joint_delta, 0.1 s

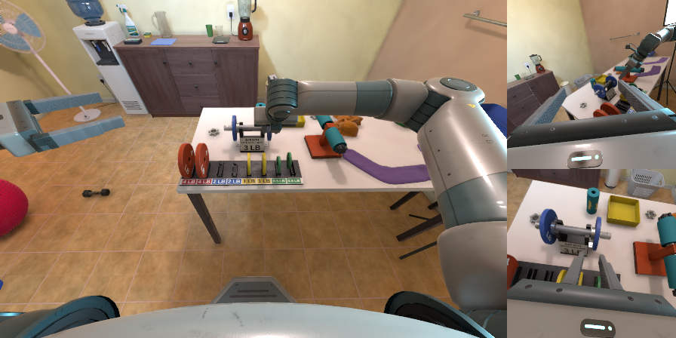R joints 91 27 -90 116 -126 89 89, 664 -70 166, 59 0 -80, 0 -100 0, 36. L joints -1 58 36 131 -78 56 -17, 510 357 349, 72 -67 -16, -69 -72 -6, 128. Torso joints 659. Base. Camera 131 1 573, 64 -1 -77, -1 -100 0

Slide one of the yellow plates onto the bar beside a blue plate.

R487485487595490557595500 B500500500
